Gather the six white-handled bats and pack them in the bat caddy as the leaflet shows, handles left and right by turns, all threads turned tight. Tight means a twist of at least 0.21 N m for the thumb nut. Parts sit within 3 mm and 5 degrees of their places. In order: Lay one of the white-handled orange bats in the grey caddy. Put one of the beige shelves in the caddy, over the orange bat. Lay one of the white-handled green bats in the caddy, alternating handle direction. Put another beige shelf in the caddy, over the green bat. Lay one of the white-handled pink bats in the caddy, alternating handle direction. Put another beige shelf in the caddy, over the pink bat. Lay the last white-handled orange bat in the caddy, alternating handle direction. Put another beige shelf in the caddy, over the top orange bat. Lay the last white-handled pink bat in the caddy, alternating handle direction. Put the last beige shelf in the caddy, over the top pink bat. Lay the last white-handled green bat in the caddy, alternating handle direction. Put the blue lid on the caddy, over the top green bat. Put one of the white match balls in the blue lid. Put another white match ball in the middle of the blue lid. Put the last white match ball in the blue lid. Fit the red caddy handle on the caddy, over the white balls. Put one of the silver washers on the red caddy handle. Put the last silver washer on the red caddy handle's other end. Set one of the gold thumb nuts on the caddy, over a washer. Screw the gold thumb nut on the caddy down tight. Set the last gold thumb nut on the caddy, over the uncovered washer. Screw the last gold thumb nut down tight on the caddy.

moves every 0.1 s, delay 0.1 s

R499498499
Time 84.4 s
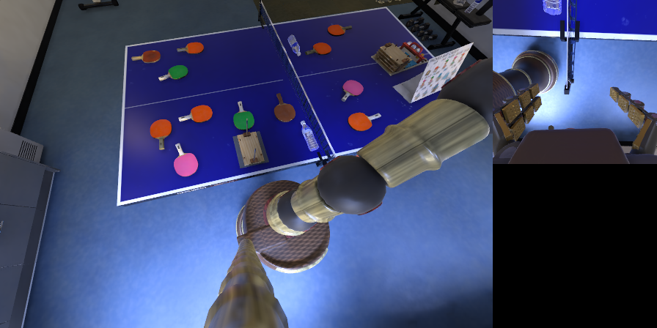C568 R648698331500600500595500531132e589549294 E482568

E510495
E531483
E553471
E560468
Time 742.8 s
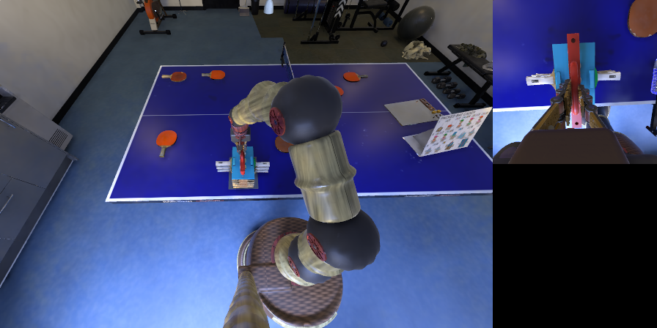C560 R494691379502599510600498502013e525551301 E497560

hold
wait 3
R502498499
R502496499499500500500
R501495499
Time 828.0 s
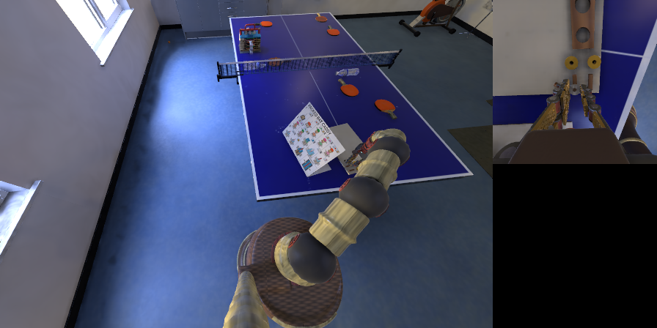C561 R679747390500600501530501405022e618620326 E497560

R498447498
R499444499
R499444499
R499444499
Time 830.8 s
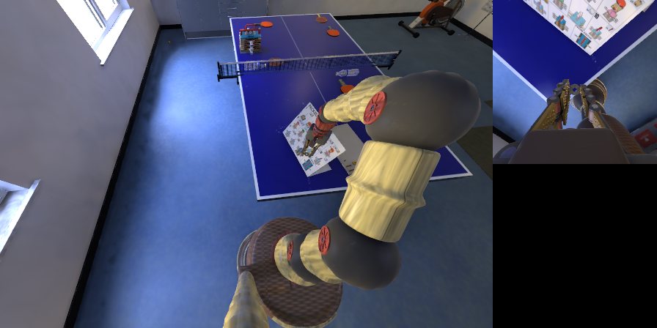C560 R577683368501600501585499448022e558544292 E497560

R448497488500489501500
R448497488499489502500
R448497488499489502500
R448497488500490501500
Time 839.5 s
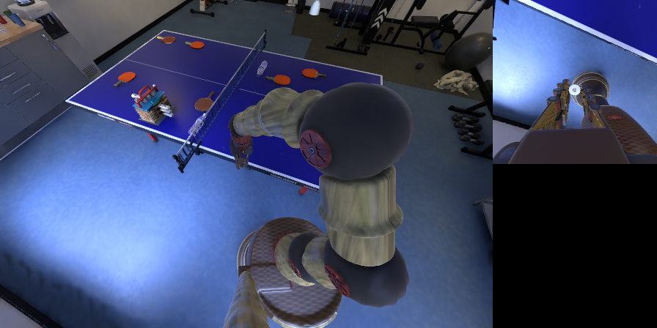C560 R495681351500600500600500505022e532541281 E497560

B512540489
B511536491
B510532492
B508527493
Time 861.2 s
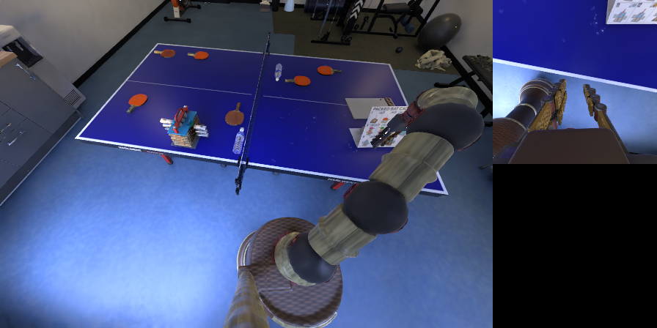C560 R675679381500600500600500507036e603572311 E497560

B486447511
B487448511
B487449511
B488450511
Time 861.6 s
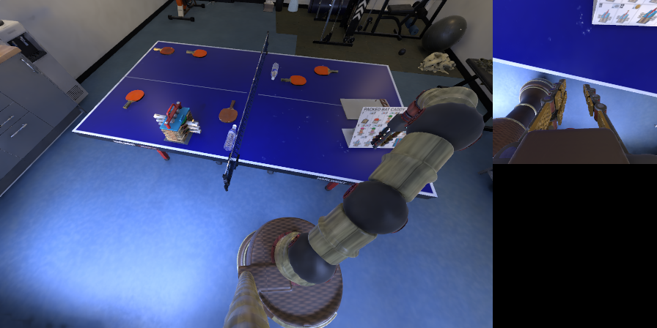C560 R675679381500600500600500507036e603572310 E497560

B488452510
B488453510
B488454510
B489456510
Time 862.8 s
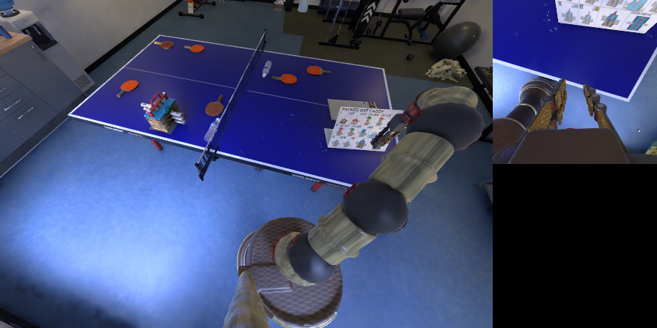C560 R675679381500600500600500507036e604572310 E497560

B493474505
B494476505
B494479505
B495481504
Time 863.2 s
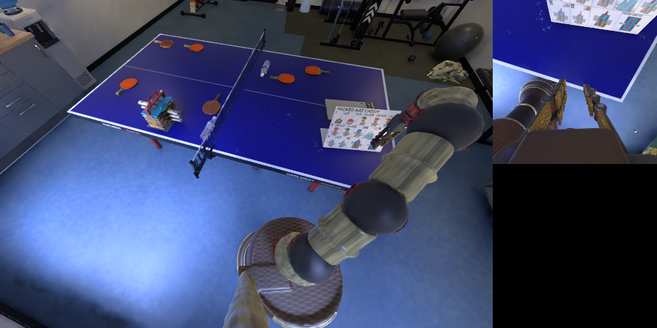C560 R675679381500600500600500507036e604572310 E497560

B496484503
B497486503
B497489503
B498492502
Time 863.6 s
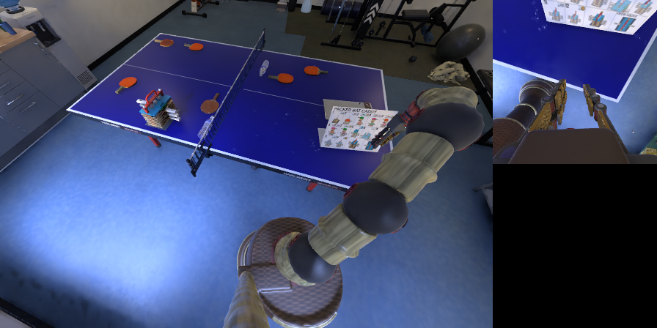C560 R675679381500600500600500507036e605572310 E497560

B498494501
hold
hold
hold
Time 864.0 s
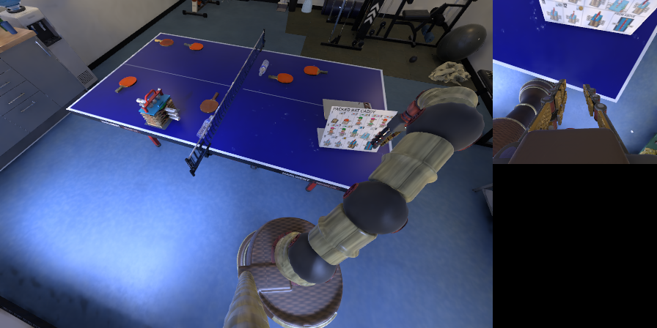C560 R674679381500600500600500507036e605572310 E497560

hold
hold
hold
hold
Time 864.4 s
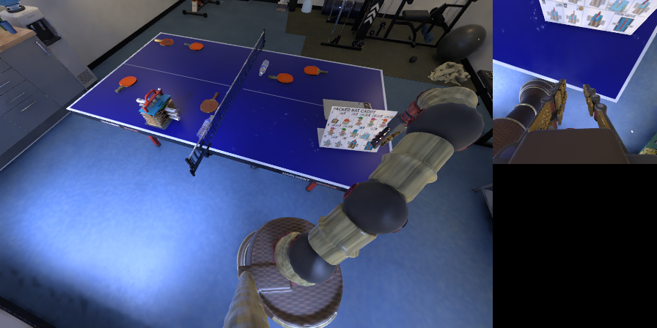C560 R675679381500600500600500507036e606572310 E497560

hold
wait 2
B499498501
B499495501
B498492502
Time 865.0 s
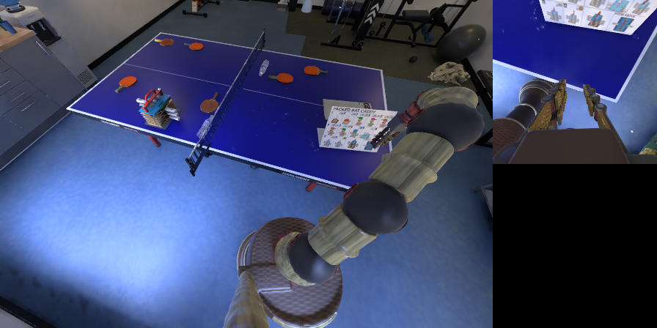C561 R675679381500600500600500507036e606572310 E497560

B497489503
B497486504
B496483504
B495481505
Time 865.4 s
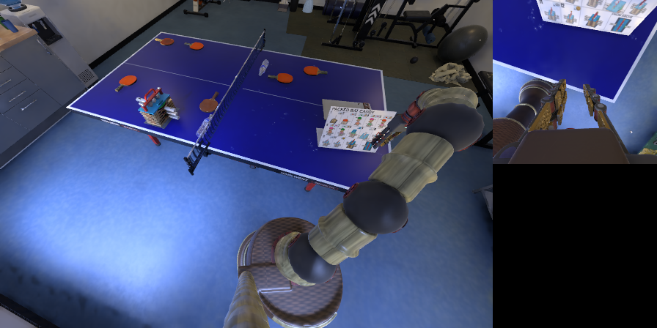C560 R675679381500600500600500507036e606572310 E497560

B495478506
B495475506
B494473507
B493471508
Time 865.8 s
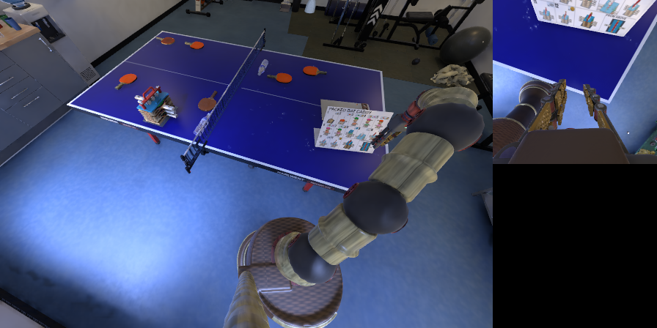C560 R675679381500600500600500507036e606572310 E497560

B492468509
B492465509
B492463509
B491461510
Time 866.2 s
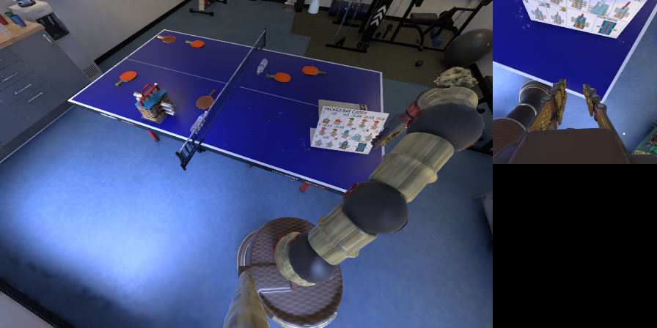C560 R675679381500600500600500507036e606572310 E497560

B490459511
B490458511
B490456512
B489454512
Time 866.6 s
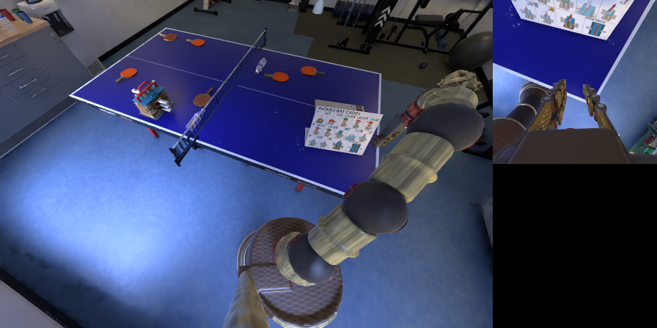C560 R675679381500600500600500507036e606572310 E497560

B489452512
B489450513
B489449514
B488448514
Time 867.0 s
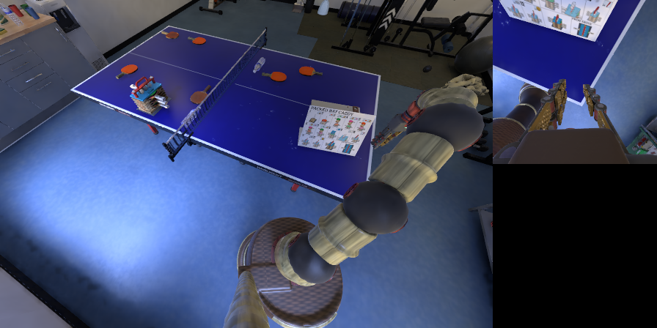C560 R675679381500600500600500507036e606572310 E497560

B488447514
B488447514
B487446514
B487445514
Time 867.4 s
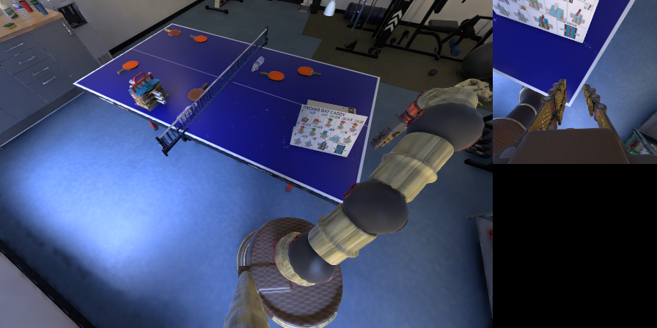C560 R675679381500600500600500507036e606572310 E497560

B487444514
B487444515
B488444515
B488444515
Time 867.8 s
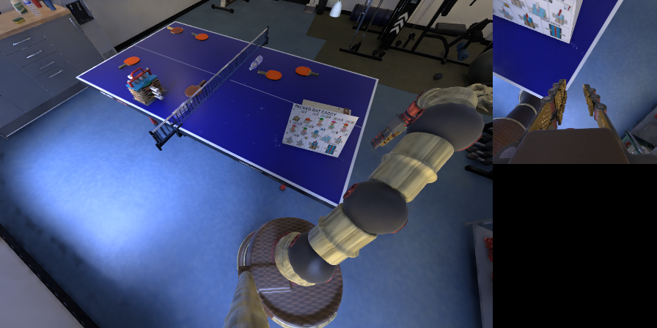C560 R675679381500600500600500507036e606572310 E497560

B487444515
B487444514
B488445514
B488446514
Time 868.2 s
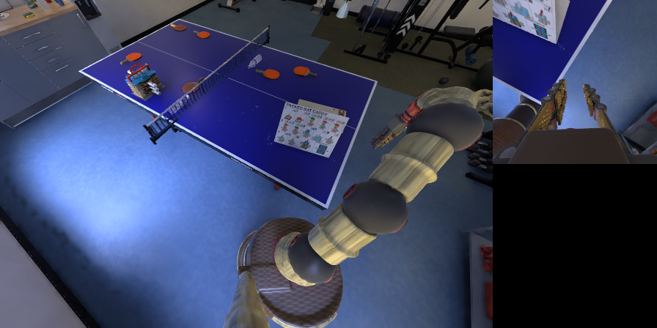C560 R675679381500600500600500507036e606572310 E497560

B487446514
B488447514
B488448514
B488449514
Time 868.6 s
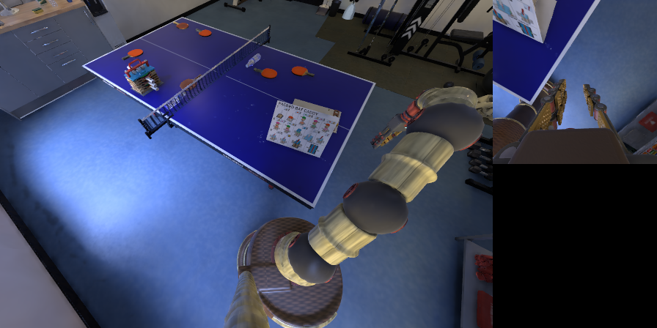C560 R675679381500600500600500507036e606572310 E497560

B489450513
B489452512
B489454512
B490455512
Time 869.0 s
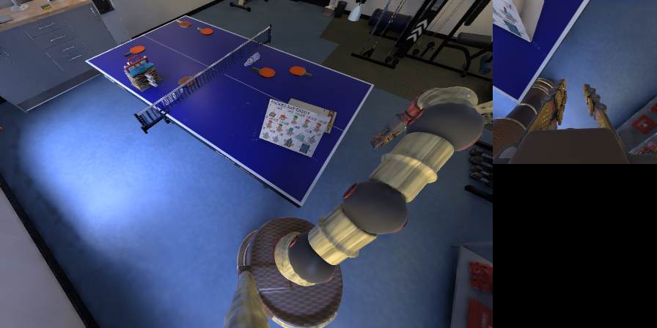C560 R675679381500600500600500507036e605572310 E497560

B491457512
B491459511
B491461510
B491463510
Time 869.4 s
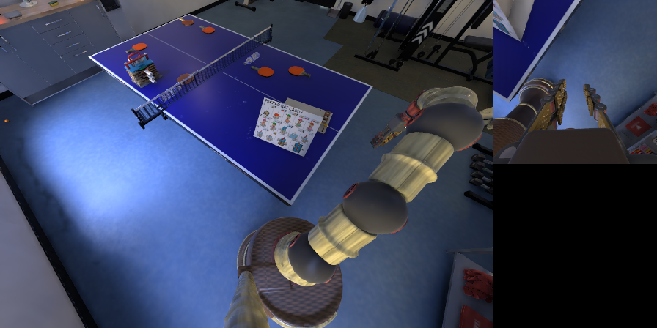C560 R675679381500600500600500507036e605572310 E497560

B492465509
B492468508
B493470508
B494473507
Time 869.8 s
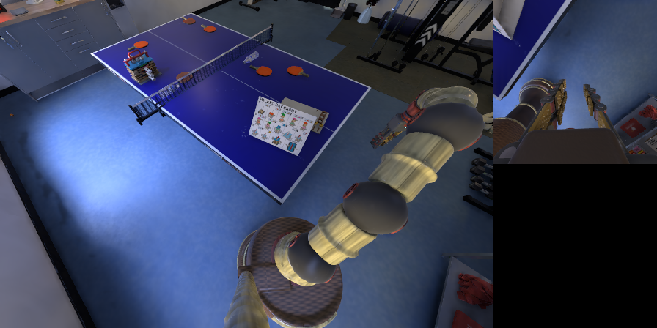C560 R675679381500600500600500507036e605572310 E497560

B494475507
B495478506
B496480505
B496483504
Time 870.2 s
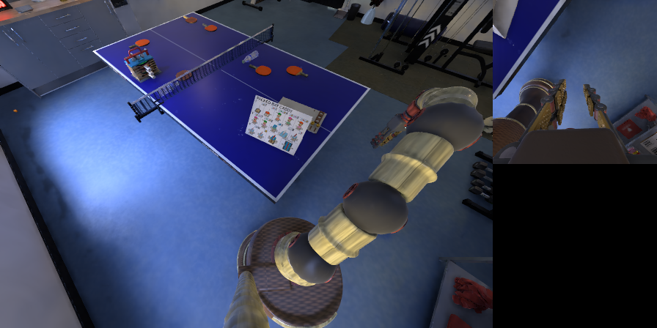C560 R674679381500600500600500507036e605572310 E497560

B496486504
B497489503
B498492502
B499494502
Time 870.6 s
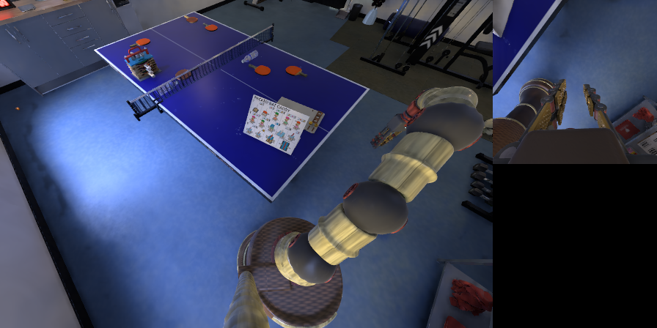C560 R674679381500600500600500507036e605572310 E497560

hold
B500497503
B501491509
B503482518
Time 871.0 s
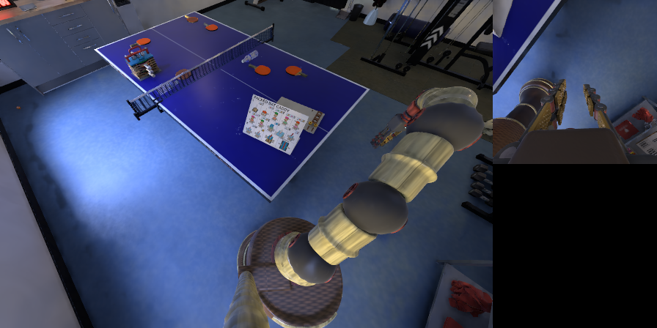C560 R675679381500600500600500507036e606572310 E497560

B505474527
B506466534
B507459542
B509453549
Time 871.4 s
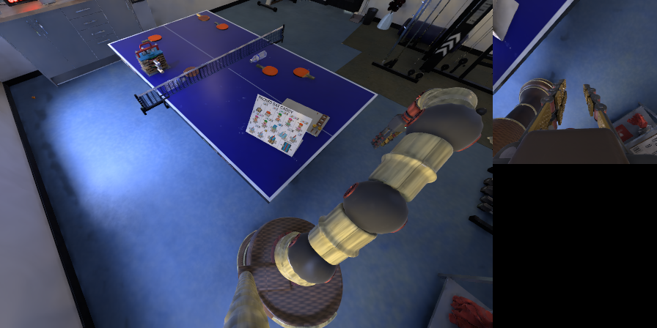C560 R676679381500600500600500507036e607573311 E497560

B510448554
B511443558
B512440561
B513438563
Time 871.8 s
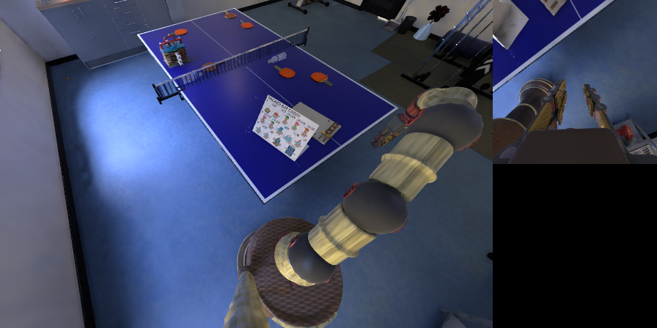C560 R675679381500600500600500507036e607572311 E497560

B513438564
B512438564
B512440562
B511443558
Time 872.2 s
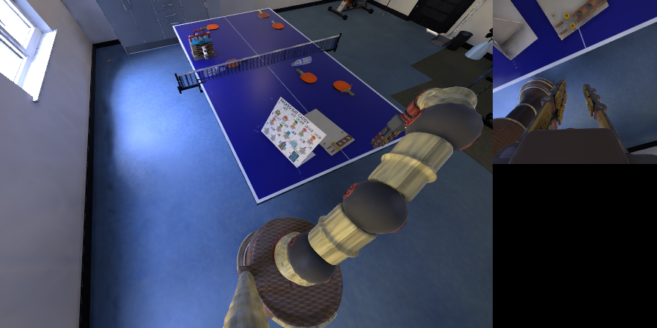C560 R675680381500600500600500507036e605572310 E497560

B510447554
B509451549
B508457543
B506465536
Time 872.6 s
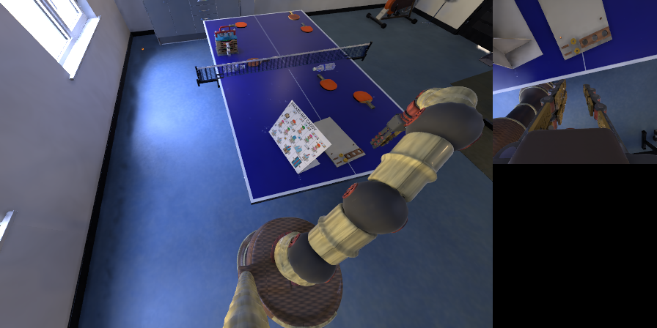C560 R674679381500600500600500507036e605572310 E497560

B505473528
B504481520
B502489511
hold
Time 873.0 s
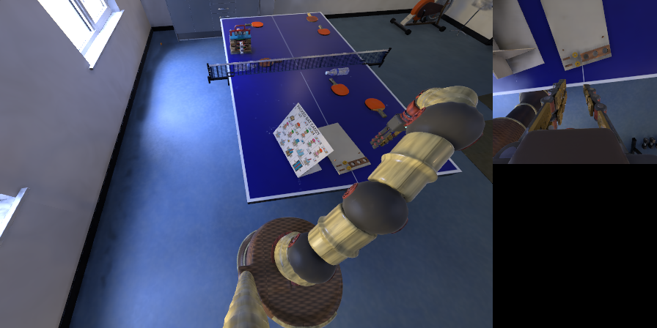C561 R674679381500600500600500507036e604572309 E497560

hold
hold
hold
hold
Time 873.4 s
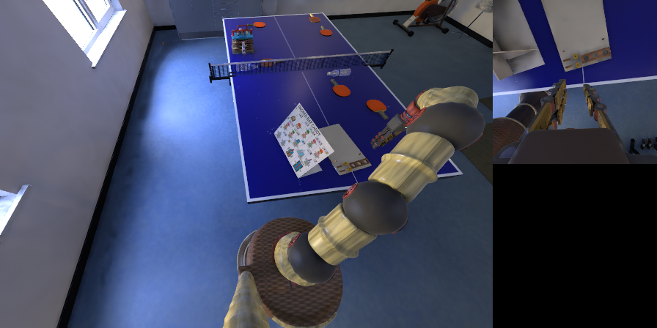C560 R675679381500600500600500507036e606572310 E497560

R501505500
R501511500
R501523500
R503533501500501500500
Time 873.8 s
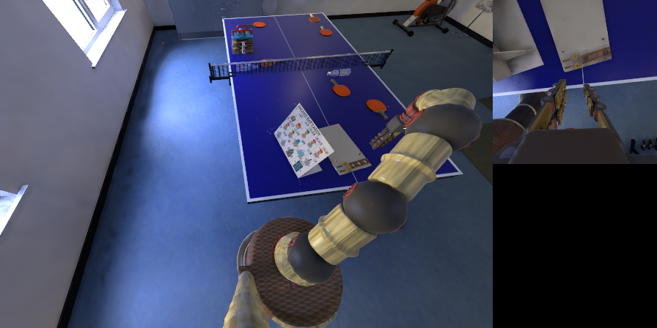C560 R675682381500600500600500507036e607574311 E497560

R504544501
R505548502501501499500
R504550501
R503550501
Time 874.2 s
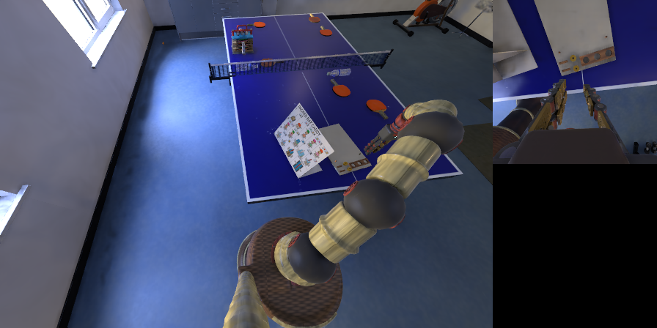C561 R677700382499600499600501505036e611584315 E497560

R502550500
R501551500
R500550500
R499550499500501499500
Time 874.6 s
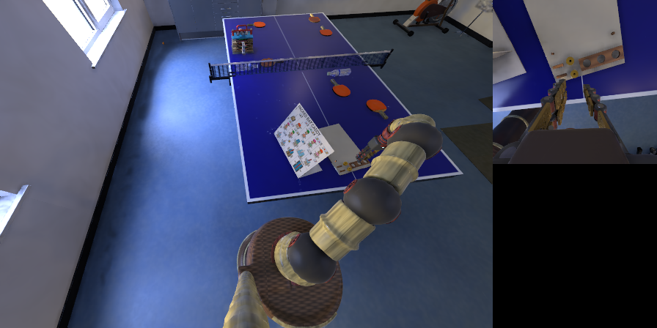C561 R679723383499600500600501505036e616598319 E497560

R499545499
R499539499
R499527499
R499516498
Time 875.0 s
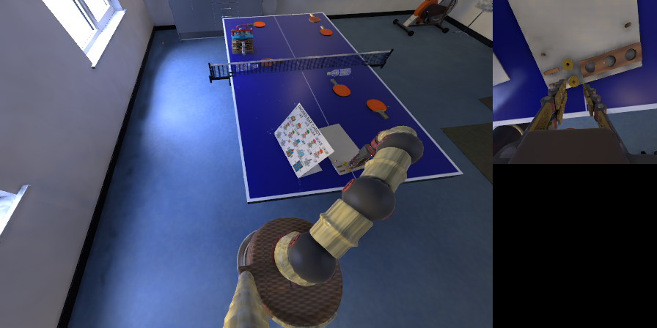C561 R679744383500600499600500504036e619612322 E497560

R500505499
hold
hold
R499498499
